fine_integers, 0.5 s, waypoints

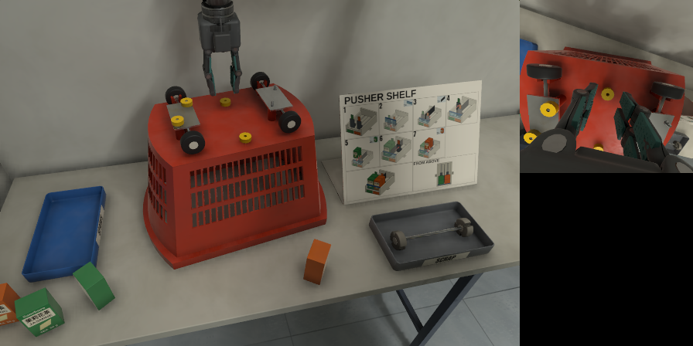R 857 -319 341, 0 0 -100, -74 -67 0, 40. Base. Camera 420 281 746, 36 -64 -68, -87 -50 1
85716,-31934,34060,28717,-12681,-7,4031,0,0,0

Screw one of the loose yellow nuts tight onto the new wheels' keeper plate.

85479,-32166,30036,28741,-12706,90,4031,8,0,2
